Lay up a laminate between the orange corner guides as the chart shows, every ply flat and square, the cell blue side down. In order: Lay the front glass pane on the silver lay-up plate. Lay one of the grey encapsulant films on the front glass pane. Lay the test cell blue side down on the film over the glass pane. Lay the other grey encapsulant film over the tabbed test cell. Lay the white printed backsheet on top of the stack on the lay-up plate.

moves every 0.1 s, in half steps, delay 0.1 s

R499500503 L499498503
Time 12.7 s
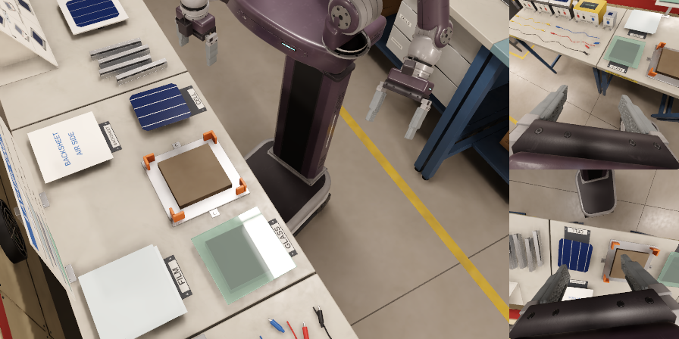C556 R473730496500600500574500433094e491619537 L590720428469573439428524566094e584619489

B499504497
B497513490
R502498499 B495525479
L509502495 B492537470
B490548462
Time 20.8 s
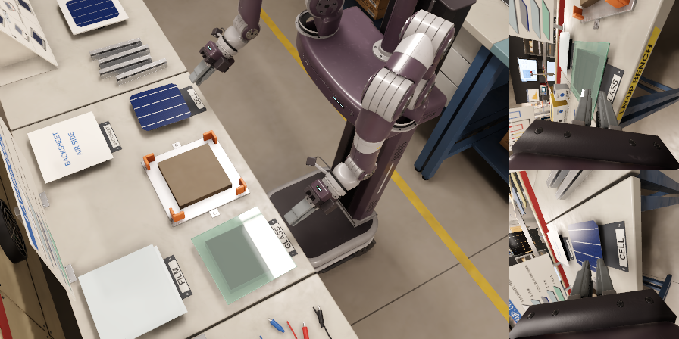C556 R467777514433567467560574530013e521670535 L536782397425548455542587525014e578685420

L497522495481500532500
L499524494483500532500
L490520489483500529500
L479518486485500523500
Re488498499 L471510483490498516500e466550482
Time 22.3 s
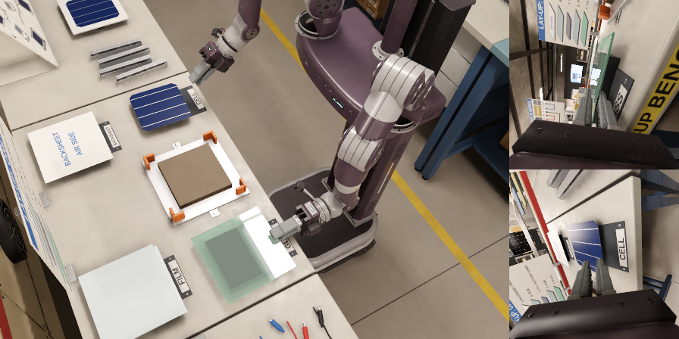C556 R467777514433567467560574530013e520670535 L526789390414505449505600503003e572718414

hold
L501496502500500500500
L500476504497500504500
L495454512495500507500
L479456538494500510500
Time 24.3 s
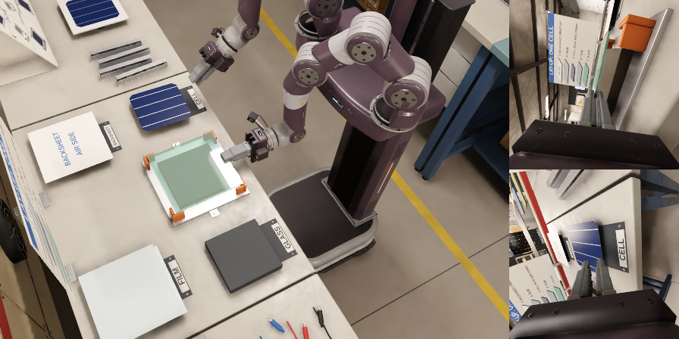C556 R467777515433567467560574529013e520670535 L491784449413499451500600500003e548716476

L504496498
hold
L503496501497498504500
hold
L502498499
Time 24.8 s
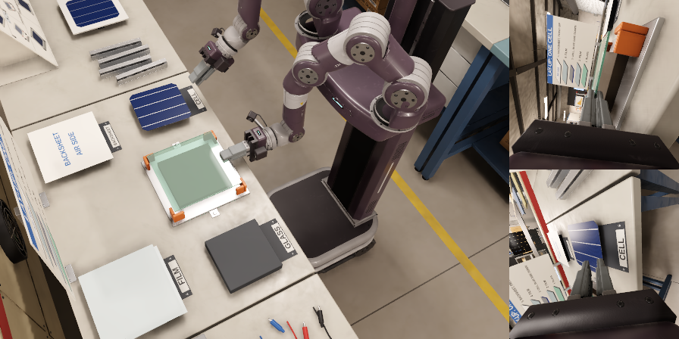C556 R467777515433567467560574529013e520670535 L490785450413500451500600500003e548717476

L502502499
L504508498
L504512500
L504514500
L503514501
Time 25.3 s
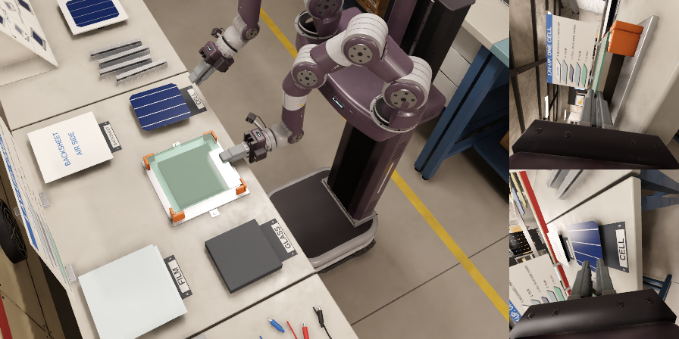C556 R467777515433567467560574529013e520670535 L490787450413499451499600500003e548719476

L502510499
L502502499499500503500
hold
hold
hold
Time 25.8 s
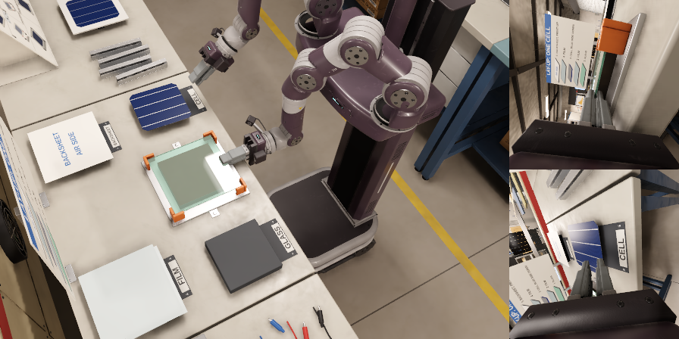C556 R467777515433567467560574529013e520670535 L490789450413499451499600500003e548722476

hold
L504496498
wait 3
L504496500500500500510
hold
hold
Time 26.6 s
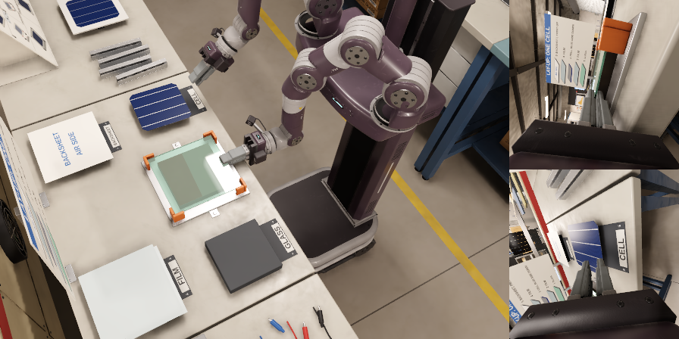C556 R467777515433567467560574529013e520670535 L490789450413499451499600500013e548722476

L502500499
L511500503
L530498514
L540490517503500496500
L540476508506500490500
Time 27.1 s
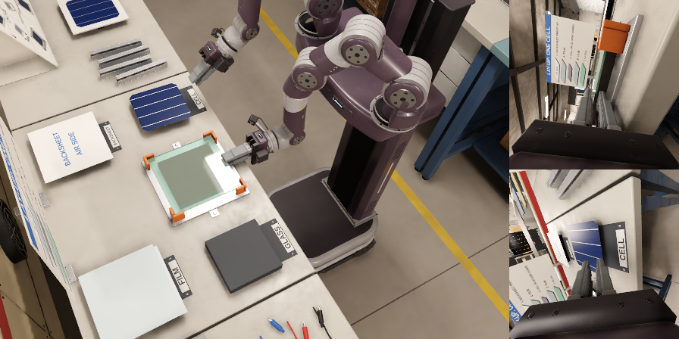C556 R467777515433567467560574530013e520670535 L494789452413500451500600500013e550720479

L530462493510498481500
L519450479514498475500
L503450458515500472500
L485460431516500474500
L469472415513498477500
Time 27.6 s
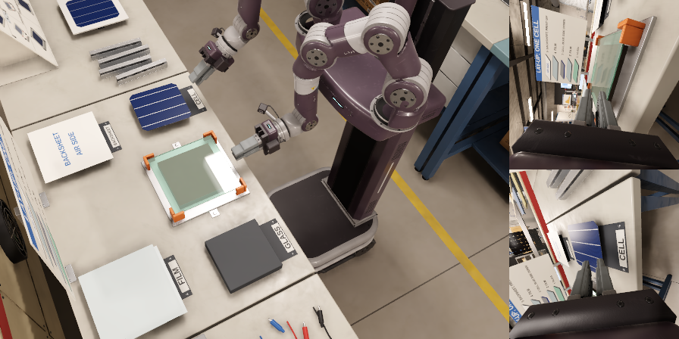C556 R467777515433567467560574529013e520670535 L499780448414520452517598510013e552700475

L461480407510498481500
L458484405509500482500
L456486406509500482500
L457486408510500484500
L457486408510500484500
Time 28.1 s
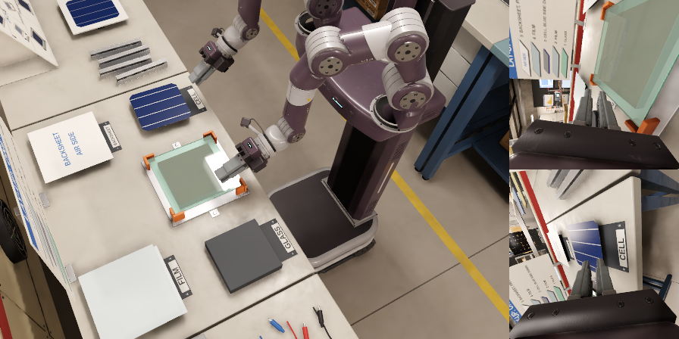C556 R467777514433567467560574529013e520670535 L488775424420540455535592519013e551685452

L451492410508500485500
L446502418505500488500
L438516428503502494500
L431526441502504499500
L429534454499504503500
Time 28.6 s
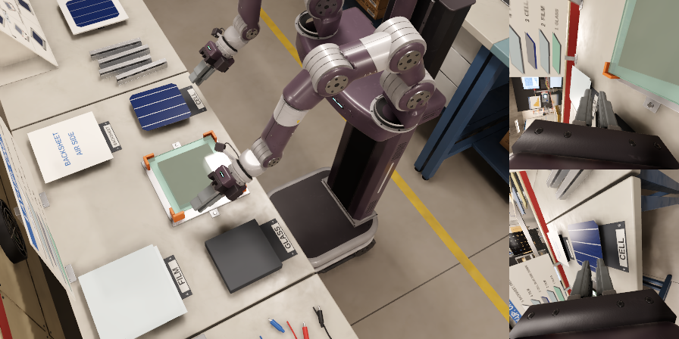C556 R467777514433567467560574530013e520670535 L474775401425551459545586524013e548685437

L428538461498504505500
L435538466498504505500
L448532473498504505500
L465520484
L485508497
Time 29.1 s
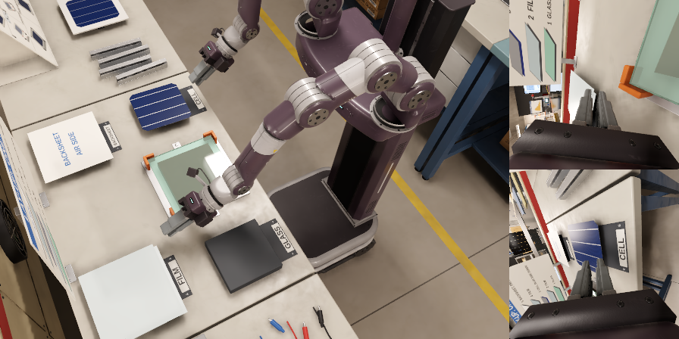C556 R467777514433567467560574530013e520669535 L456785389422549461543587522013e541702430

L497500504499500503500
L502498504
hold
L493502499499500503507
L477510494498500505500
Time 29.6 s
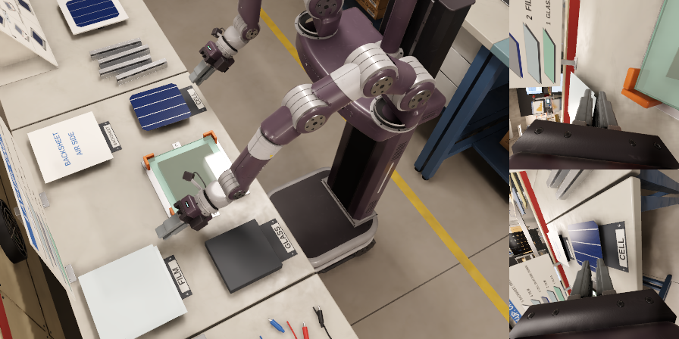C556 R467777515433567467560574529013e520670535 L454786388421547461543588521013e540705429

L468512490497502506500
L469512487
L475508486
L477504485
L481496490
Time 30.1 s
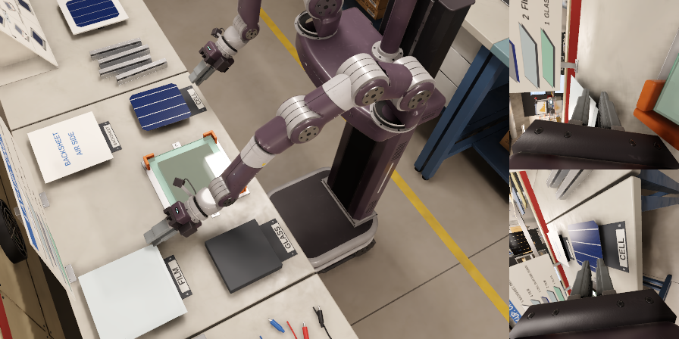C556 R467777514433567467560574530013e520669535 L446789385419544461540590519020e538714428

L491484496
L500476496
L504474491
L510478479
L518488461
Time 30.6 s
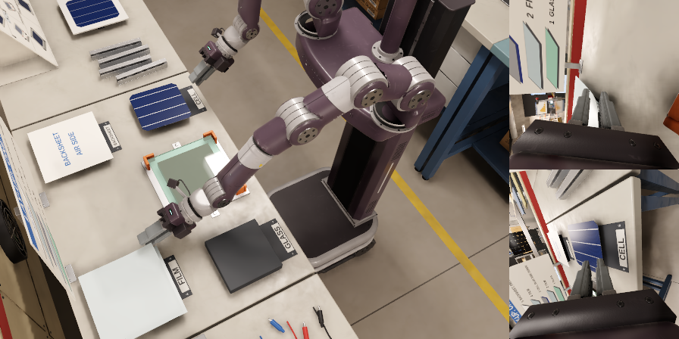C556 R467777515433567467560574529013e520670535 L444785382419544461540590519020e538713426

L530494444500496500500
L536496434500490500500
L538496433500490500500
L538498438
L532498448
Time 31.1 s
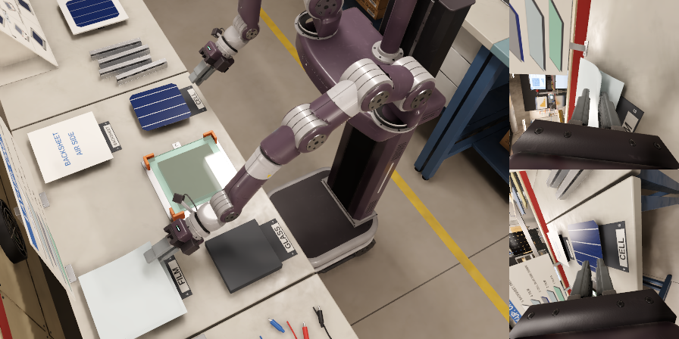C556 R467777514433567467560574530013e520670535 L451784369421544457539590521020e541712420

L524498463
L514498479
hold
hold
hold
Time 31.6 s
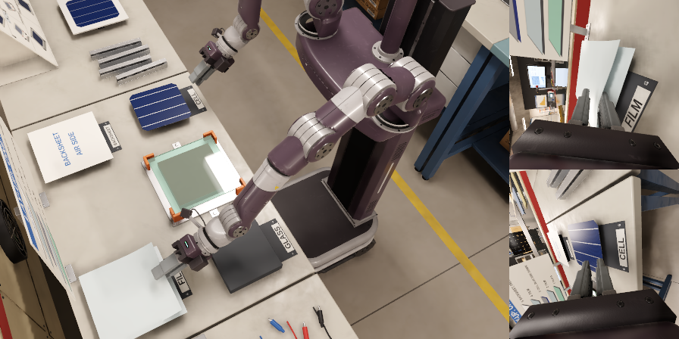C556 R467777514433567467560574530013e520670535 L456784360422544456539590521020e544712415

hold
hold
L501498502
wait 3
L501496502500500500480
hold
hold
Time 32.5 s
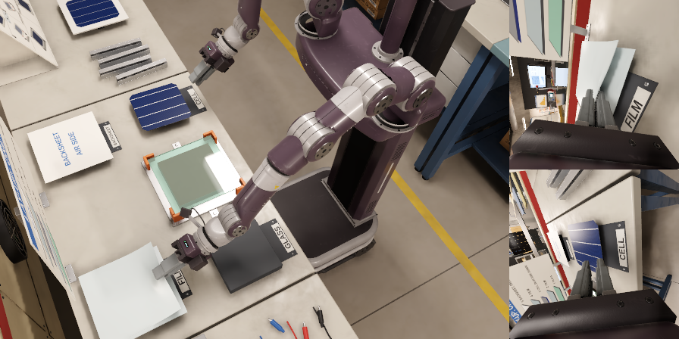C556 R467777514433567467560574530013e520670535 L455784360422544456539590521002e543712415

L503498501
L496486497499500503500
L487464493498500505500
L478442489497500508500
L473430487494502510500
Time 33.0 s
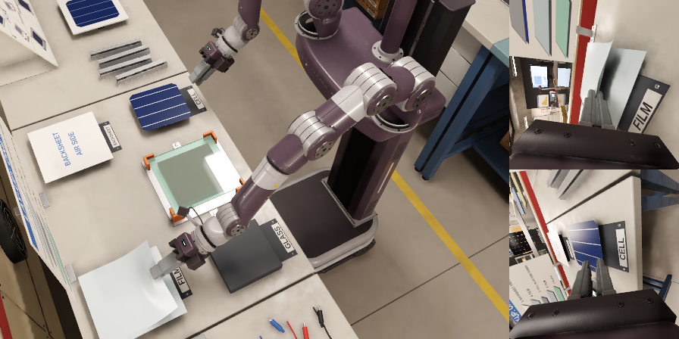C556 R467777514433567467560574530013e520670535 L453779359421542456537591521002e543711415

L480418492494502510500
L496406500496500509500
L512402514497500506500
L523406531497500504500
L528416551
